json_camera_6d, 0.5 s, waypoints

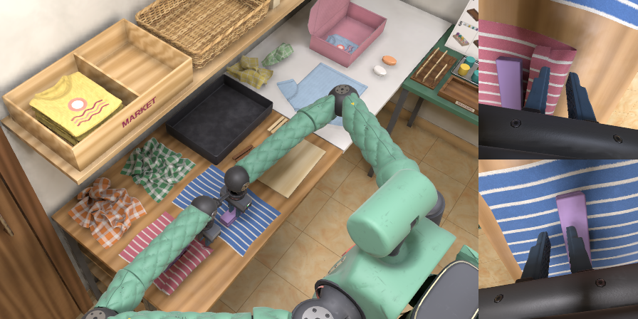R -16 192 1852, -4 60 80, -77 -53 36, 22. L -123 285 1776, -4 60 80, 78 52 -36, 22. Base. Camera 2474, 4 -61 -80
{"right": {"position": [-0.016, 0.192, 1.852], "rotation": [-0.636, 0.597, -0.489, -0.770, -0.528, 0.358], "gripper": 0.022}, "left": {"position": [-0.123, 0.285, 1.776], "rotation": [0.625, -0.607, 0.491, 0.780, 0.515, -0.355], "gripper": 0.022}, "base": [0.000, 0.000, 0.000]}

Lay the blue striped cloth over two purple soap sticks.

{"right": {"position": [0.119, 0.188, 1.896], "rotation": [-0.643, 0.591, -0.487, -0.764, -0.533, 0.363], "gripper": 0.022}, "left": {"position": [0.010, 0.288, 1.814], "rotation": [0.599, -0.621, 0.506, 0.799, 0.496, -0.339], "gripper": 0.022}, "base": [0.000, 0.000, 0.000]}
